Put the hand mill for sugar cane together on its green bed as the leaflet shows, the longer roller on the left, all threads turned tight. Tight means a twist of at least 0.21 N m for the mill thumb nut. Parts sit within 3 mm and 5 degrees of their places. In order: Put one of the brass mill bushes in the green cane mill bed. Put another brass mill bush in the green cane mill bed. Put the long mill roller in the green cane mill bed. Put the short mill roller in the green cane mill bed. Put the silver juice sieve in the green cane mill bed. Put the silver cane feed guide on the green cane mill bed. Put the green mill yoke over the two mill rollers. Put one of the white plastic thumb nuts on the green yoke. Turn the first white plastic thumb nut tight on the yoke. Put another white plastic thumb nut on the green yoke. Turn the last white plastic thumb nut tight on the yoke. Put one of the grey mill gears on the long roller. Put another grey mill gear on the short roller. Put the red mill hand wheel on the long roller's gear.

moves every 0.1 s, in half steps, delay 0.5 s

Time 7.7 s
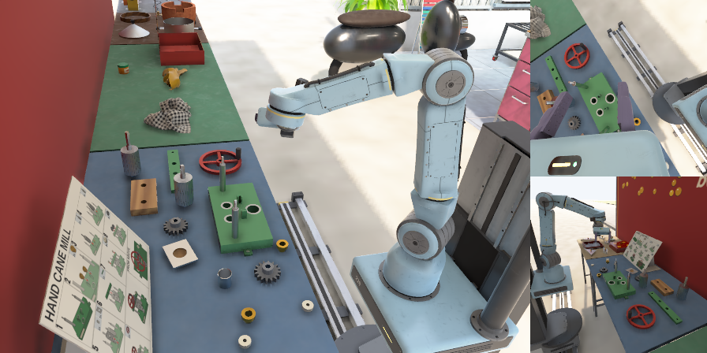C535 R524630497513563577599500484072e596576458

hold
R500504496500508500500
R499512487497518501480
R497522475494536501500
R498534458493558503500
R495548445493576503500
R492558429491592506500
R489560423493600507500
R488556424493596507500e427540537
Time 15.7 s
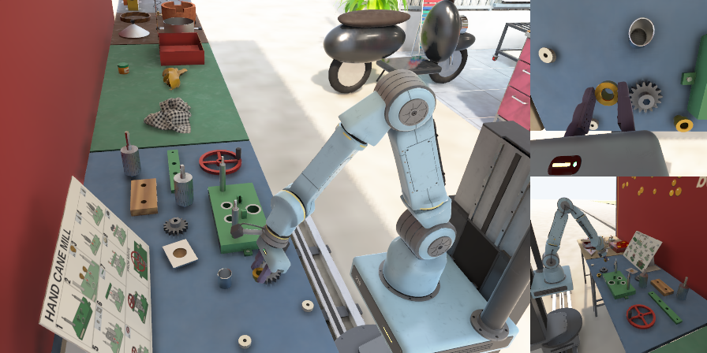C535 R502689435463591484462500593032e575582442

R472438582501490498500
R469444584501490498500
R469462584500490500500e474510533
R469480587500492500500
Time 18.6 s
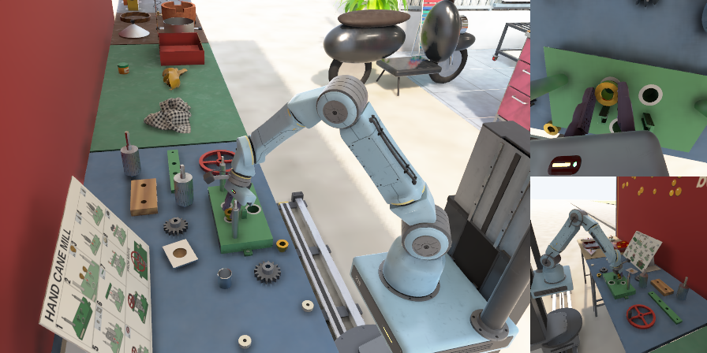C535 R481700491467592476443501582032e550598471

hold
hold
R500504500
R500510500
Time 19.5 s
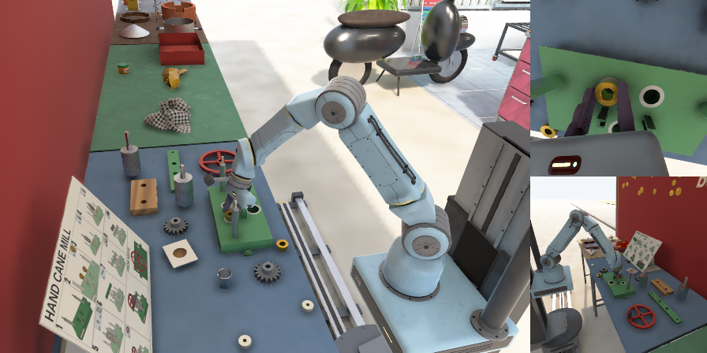C535 R481702491468592476443501582032e548599472

hold
R500502500500500500510
hold
hold
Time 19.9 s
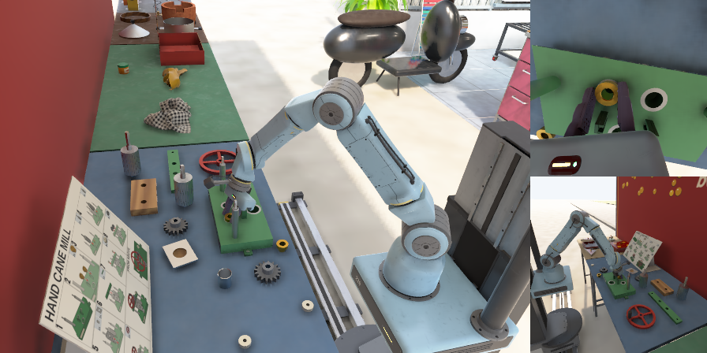C535 R481704491467592476443501582032e548600472

hold
R500502500
R499500502
R498500503
hold
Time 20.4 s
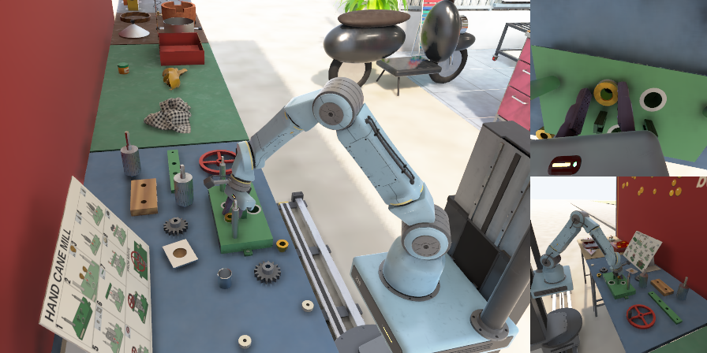C535 R481704491467592476443501582042e548600472

hold
hold
R500492500
R500482500
R500466500
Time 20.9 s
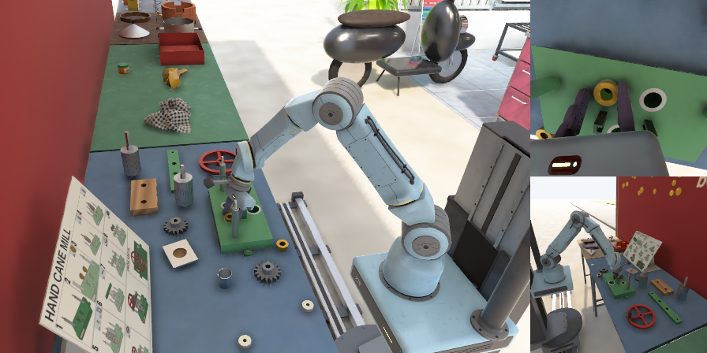C535 R481704491467592476443501582043e547600472

R500452500
R500438500
R501432498
R508430495
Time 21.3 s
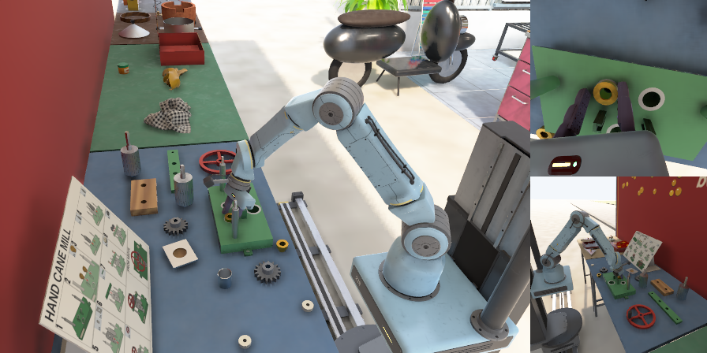C535 R481702491467592476443501582043e548599472

R518434490500500500509
R537456483500502500500
R553480476500504500500
R566510466500504500500
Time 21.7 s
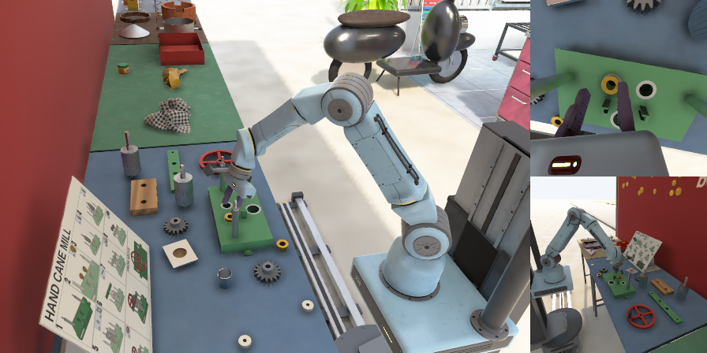C535 R481688491467592476443501582043e553594468

R577534463500504500500
R580548463501504498500
R581554461501506498500
R581556461501506498500
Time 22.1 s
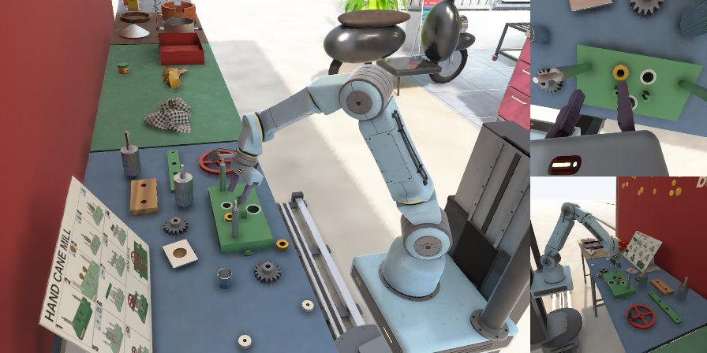C535 R488680488467592477445501583052e563588464

R579556464
R566552470500504500500
R551544475e504502519
R531530484501502498500e498504518
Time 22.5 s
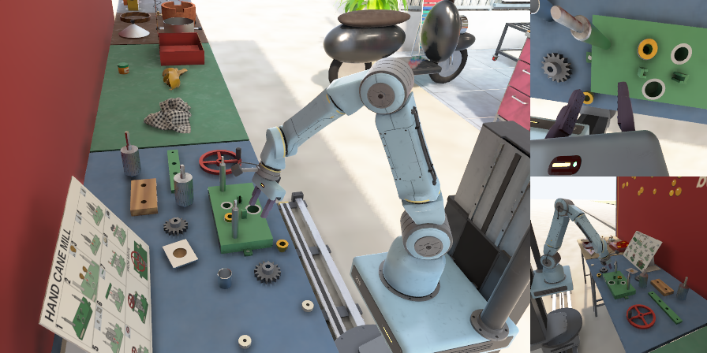C535 R508691478466592479448500586052e571583462

R516520493e493504512
R507512497e494504506
hold
hold
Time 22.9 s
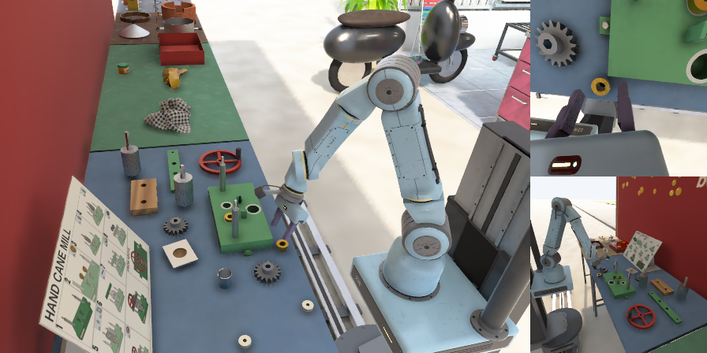C535 R520700473466592480450500587052e574582464

hold
R495504497
R488512493499500502492
R486520492
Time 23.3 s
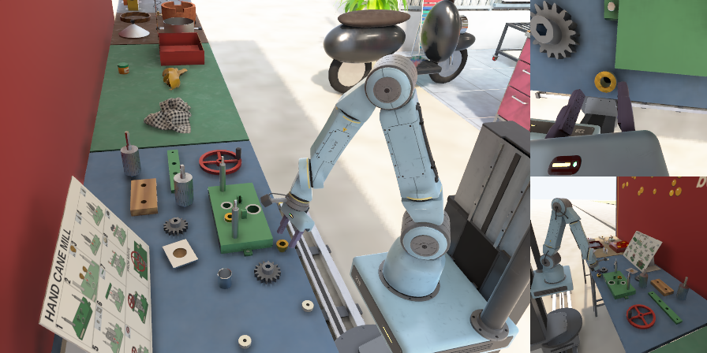C535 R522703472466592481450500587052e573583466

R490522494
R495520497
R500514500500500500495
R504508498
R503502495
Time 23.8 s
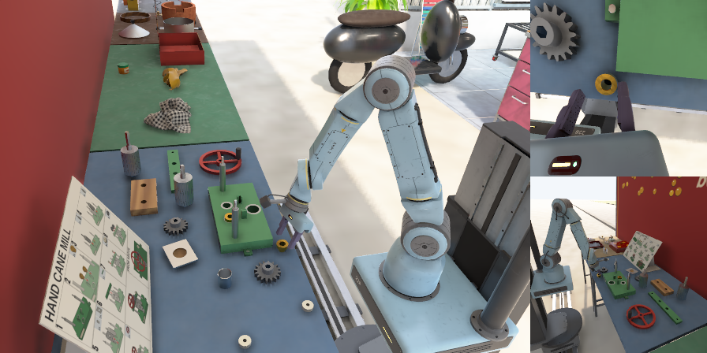C535 R520705471466592480451500587044e570585467

hold
hold
R500500500500500500483
hold
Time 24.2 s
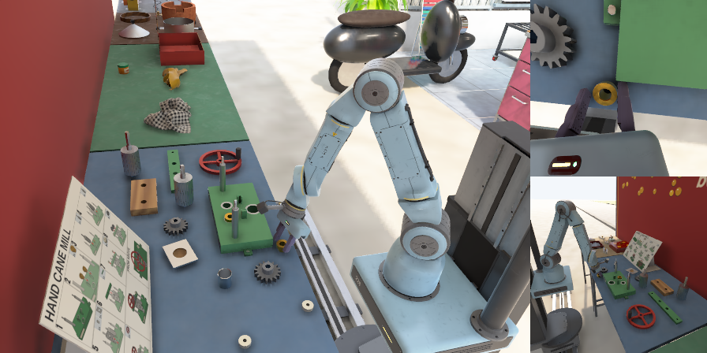C535 R520709470466592480451500587039e567586468

hold
hold
hold
hold
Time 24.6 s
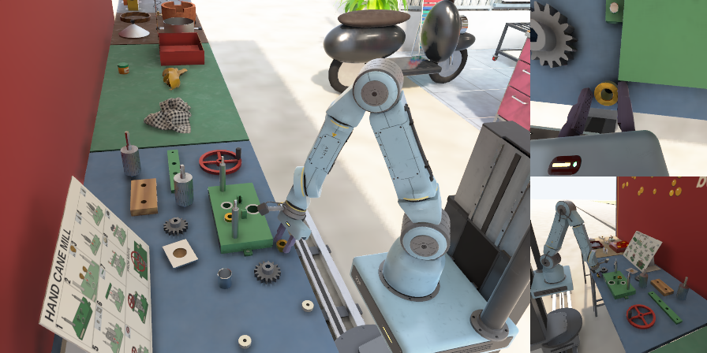C535 R520709469466592480450500587037e567586468

R500492500
R500484500
R500468500
R497454501500502500500
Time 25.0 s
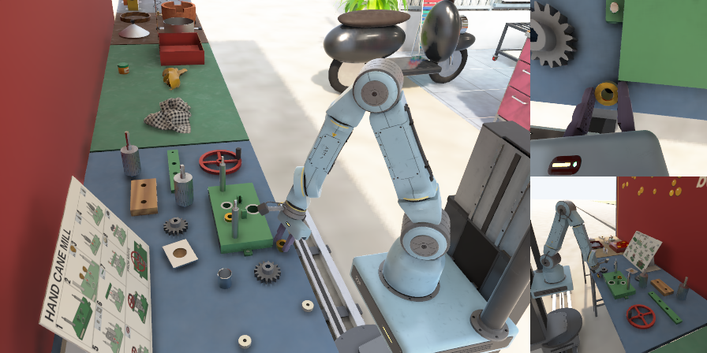C535 R520709469466592480450500587033e567586468

R490446508500506500500
R477448521500512500500
R462454538498524499500
R447462551500532500500
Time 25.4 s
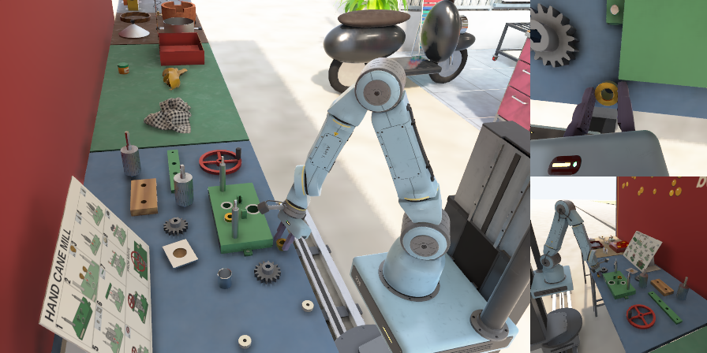C535 R520705469466592480450500587033e571584467

R436470561500538500500
R430474570500544500500
R429478571500546500500
R427484572500546500500
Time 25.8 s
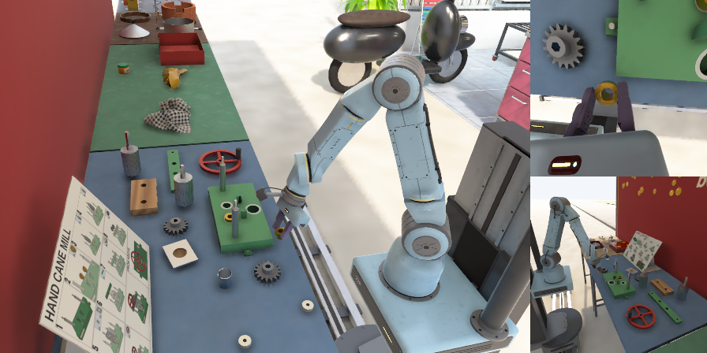C535 R515694474464592484460500591033e577581461

R427494572502544501500
R428502570502542501500
R437516562500538500500
R449530551500532500500
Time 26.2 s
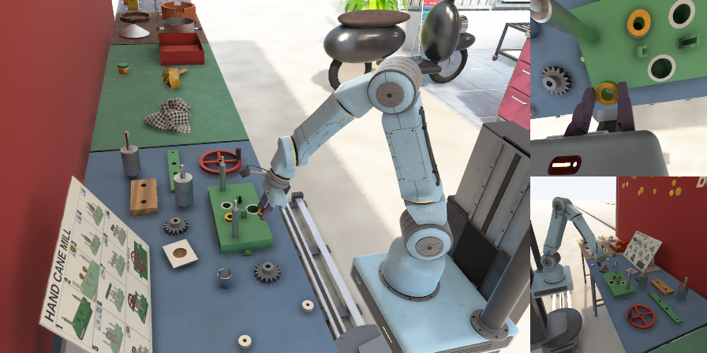C535 R503689486462592494485501599033e569584459

R466540535502522501500
R481542519502512501500
R493534507499506502500
R496524502
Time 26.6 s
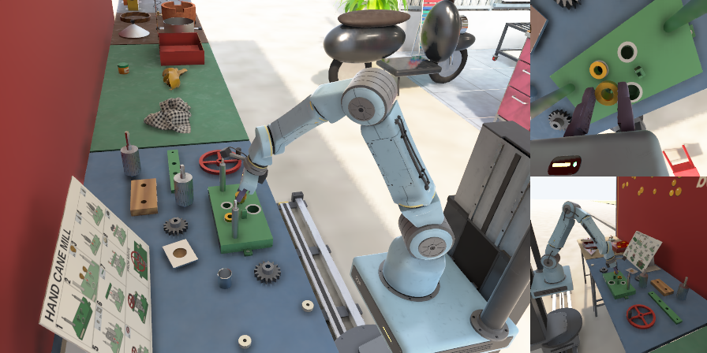C535 R486689503463593507520500598033e555592457

R500510500500500500500
hold
hold
hold
